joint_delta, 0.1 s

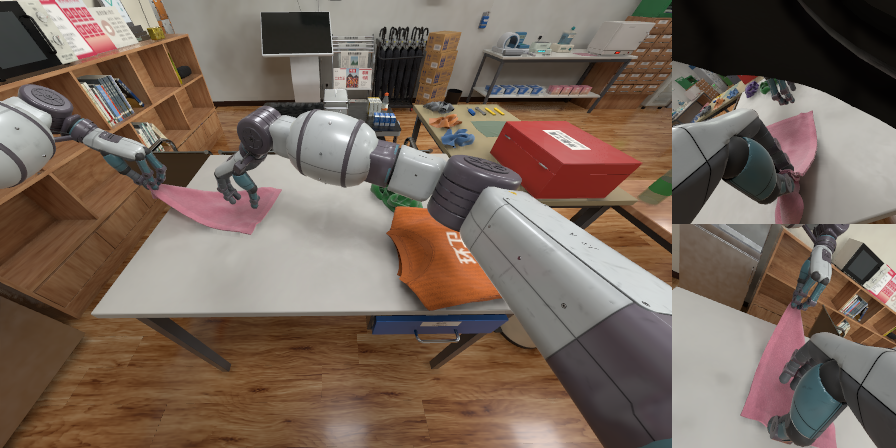R joints 107 8 -80 80 74 -59 2, 751 279 920, 1 0 -100, 36 93 0, 53, tips 21 21 153, 30 95 155, 6 94 155. L joints 108 55 -70 45 120 -94 -91, 799 568 947, 0 -9 -100, -14 99 -9, 1, tips 20 -44 154, 29 -65 156, 6 -66 153. Torso joints 403. Base. Head 0 46. Camera 228 0 1355, 70 0 -72, 0 -100 0

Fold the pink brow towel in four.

R493484499478507506472501t500500500i501500501m500500500 L500500500499500500499499t504469488i500523490m500506497 B500500500
